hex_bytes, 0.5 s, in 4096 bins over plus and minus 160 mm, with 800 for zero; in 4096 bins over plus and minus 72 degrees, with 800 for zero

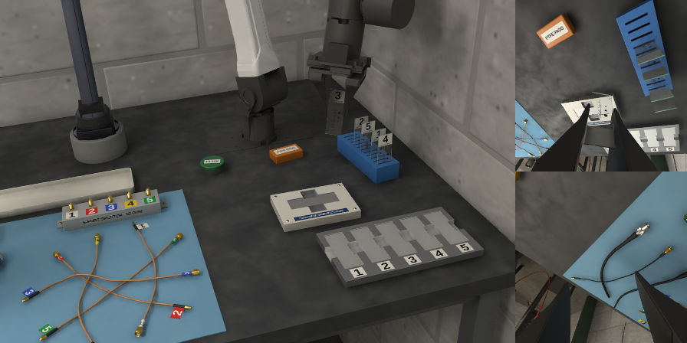R -530 406 581, 12 93 -35, 41 28 87, 75. L 105 400 872, -16 97 -20, 96 10 -28, 26. Camera 520, -3 50 86, 100 6 0

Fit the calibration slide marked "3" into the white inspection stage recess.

80080080080080080000053279592A8F176EB02AAC
